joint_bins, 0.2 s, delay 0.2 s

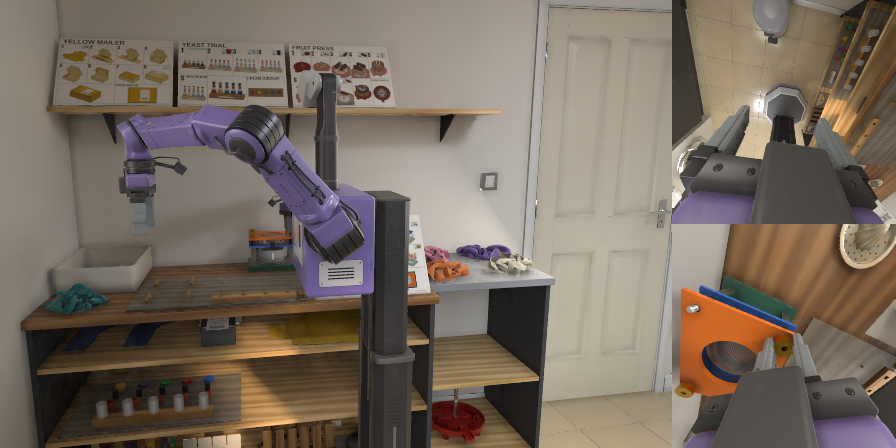R joints 138 45 -92 78 71 -79 52, 74 -769 1012, 0 0 -100, -57 82 0, 26. L joints 145 19 51 84 -5 -104 77, 498 97 1208, 0 0 -100, 0 -100 0, 94. Torso joints 780. Base. Camera 273 1319 1417, -18 -97 -17, -98 18 0

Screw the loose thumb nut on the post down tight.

122 128 127 128 135 124 207 55 128 128 128 127 129 127 128 255 127 128 128 128
